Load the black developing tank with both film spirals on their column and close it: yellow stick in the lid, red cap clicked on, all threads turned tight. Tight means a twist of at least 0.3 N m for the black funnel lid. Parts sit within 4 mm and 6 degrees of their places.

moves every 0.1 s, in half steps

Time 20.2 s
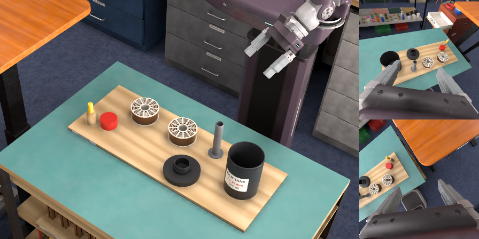C544 R465760677473592472445509583094e522653683 L574766581431565467456499590094e618661607

R502498500 L502500500
B500497500
B500488500
B501475500
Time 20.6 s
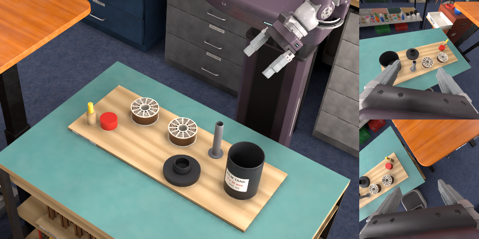C544 R463760678473592472445509583094e521653684 L573766582431564467456499590094e616661608

L494498504 B501463500
R487506507 B501453500
B501445500
B501438501
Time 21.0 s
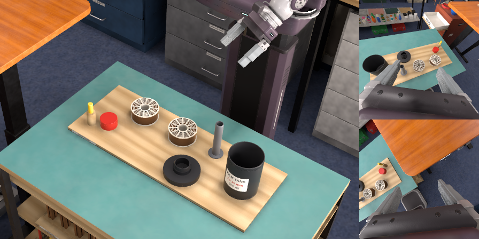C544 R445760690473592472445509583094e505653694 L555766593431565467456499590094e601661618

B501435501
B501435500
B501438500
B501443500
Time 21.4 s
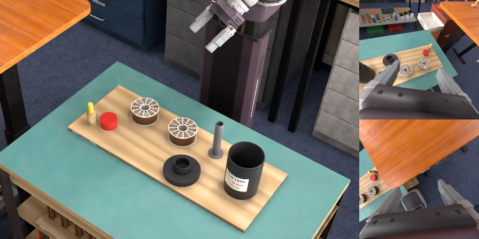C544 R422761704473592472445509583094e483653708 L532766608432565466456500590094e579661632

B501451500
B501461500
B501472501
B500484500
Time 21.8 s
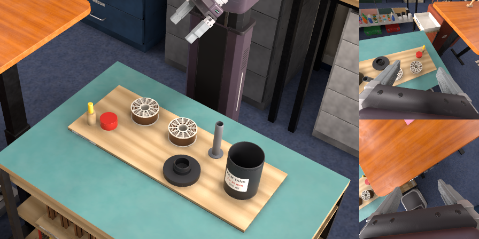C544 R410761712473592472445509583094e469653717 L519766616432565466456500590094e564661641

hold
hold
hold
hold
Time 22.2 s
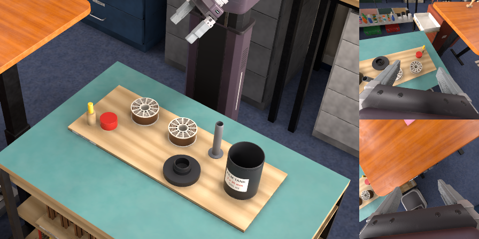C544 R410760712473592472445509583094e467653718 L520766616431565466456499590094e563661642

hold
hold
hold
hold
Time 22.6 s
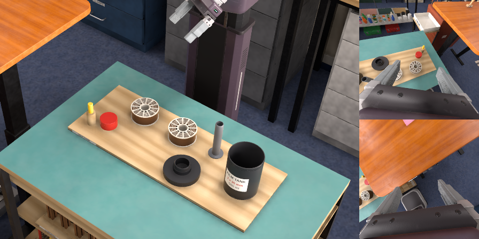C544 R409761713473592472445509583094e467653718 L519766616432565466456500590094e563661642

hold
L500502496
L495512490502502496500
L483530479505506488500
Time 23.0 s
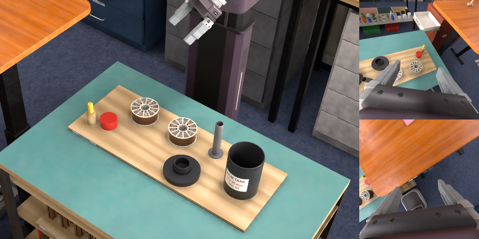C544 R410760713473592472445509583094e467653718 L519768615432566468457499590094e562661641

L470552468507508482500
L458572463510510477500
L454586465510512475500e426548435
L454588473510512475500
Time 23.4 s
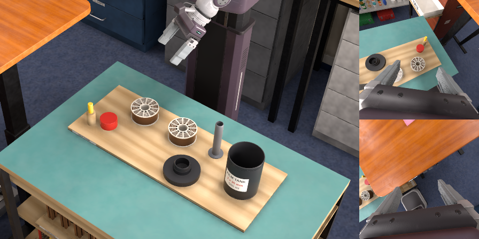C544 R410760713473592472445509583094e467653718 L510784608442578478464500593094e551669629

L461580483508510476500
L472560494505508482500
L488532499503504490500
L498510500
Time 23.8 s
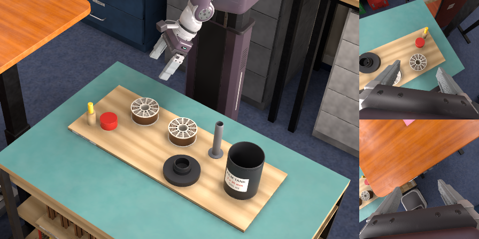C544 R409761712473592472445509583094e467653718 L504795606450585484468500595094e541677622

hold
hold
hold
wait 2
L504498500
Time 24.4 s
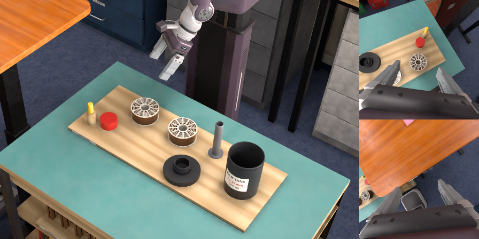C544 R410760712473592472445509583094e467653718 L504795606450585483468500595094e541677622

hold
hold
hold
L502512502
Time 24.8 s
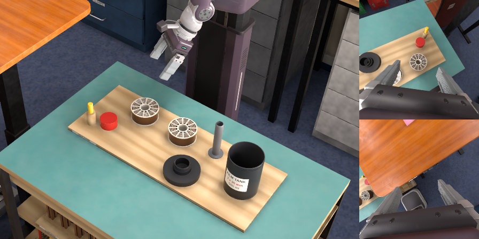C544 R410760713473592472445509583094e467653718 L505795606450585483468500595094e541677622

L502528502
L502552502500502500500
L500572502
L502594502500502498500
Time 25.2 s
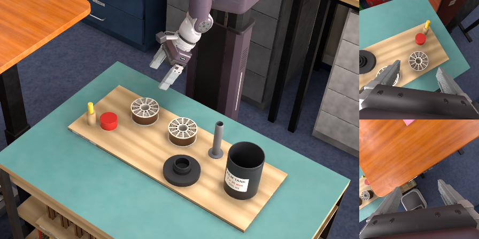C544 R410760713473592472445509583094e467653718 L504807606450585484469500595094e537687618

L502604502500504498500
L502598504
L502586504
L502562502
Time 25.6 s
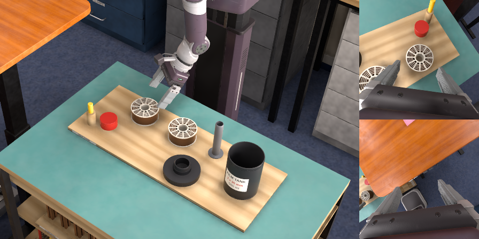C544 R410760712473592472445509583094e467653718 L504827606450586485471499596094e532707613

L504538502
L502516502500502500500
hold
L502500500
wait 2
